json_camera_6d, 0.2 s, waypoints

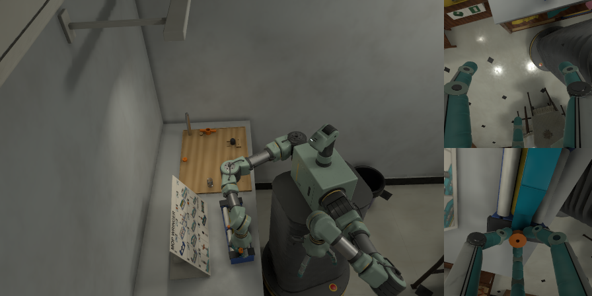R 92 479 1687, 6 71 70, 99 7 -15, 23, tips 0 -20 146, 18 9 145, -17 9 146. L 346 424 1380, 6 70 71, -30 -66 68, 142, tips 0 82 147, 71 -41 147, -71 -41 147. Base. Camera 1624, -6 -70 -71
{"right": {"position": [0.092, 0.479, 1.687], "rotation": [0.152, -0.704, 0.694, 0.987, 0.066, -0.149], "gripper": 0.023, "thumb": [0.000, -0.020, 0.146], "index": [0.018, 0.009, 0.145], "middle": [-0.017, 0.009, 0.146]}, "left": {"position": [0.346, 0.424, 1.380], "rotation": [-0.951, 0.255, -0.175, -0.304, -0.664, 0.683], "gripper": 0.142, "thumb": [0.000, 0.082, 0.147], "index": [0.071, -0.041, 0.147], "middle": [-0.071, -0.041, 0.147]}, "base": [0.000, 0.000, 0.000]}

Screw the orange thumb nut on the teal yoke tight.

{"right": {"position": [0.092, 0.479, 1.688], "rotation": [0.703, -0.530, 0.474, 0.709, 0.469, -0.527], "gripper": 0.008, "thumb": [0.000, -0.008, 0.141], "index": [0.004, 0.005, 0.139], "middle": [-0.003, -0.002, 0.138]}, "left": {"position": [0.346, 0.423, 1.380], "rotation": [-0.951, 0.255, -0.175, -0.304, -0.664, 0.683], "gripper": 0.142, "thumb": [0.000, 0.082, 0.147], "index": [0.071, -0.041, 0.147], "middle": [-0.071, -0.041, 0.147]}, "base": [0.000, 0.000, 0.000]}
